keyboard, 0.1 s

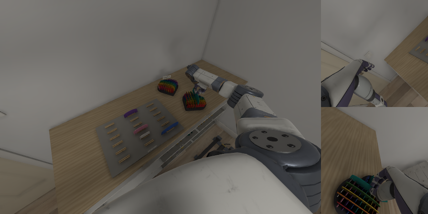R 288 578 628, -7 100 1, 99 7 16, 0, tips 16 40 124, 21 53 122, 5 52 124, -10 41 67, -21 38 63. L -596 199 -29, 0 100 0, 44 0 -90, 96, tips 15 12 123, 21 -106 124, 4 -106 125, -13 -107 122, -28 -104 102. Base. Head -26 50. Camera 688, 0 77 64, 100 0 0

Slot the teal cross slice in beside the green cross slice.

R> f3
